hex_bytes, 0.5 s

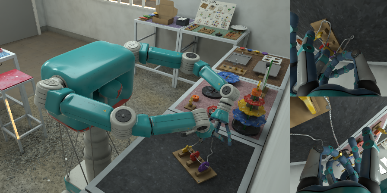R 302 727 858, 36 76 53, 43 -64 63, 5, tips 0 -10 110, 76 0 122, 0 9 110, -75 0 121. L 326 727 835, -35 77 -53, 43 63 64, 0, tips 0 5 111, 76 0 122, 0 -7 112, -76 0 122. Base. Camera 817, 2 53 85, 100 -3 0

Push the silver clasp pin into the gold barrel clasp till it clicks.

800800800800800800FFF80080080080080080080080080080080080088F80C802800800800FFF800800800800800800800800800800800800800800800
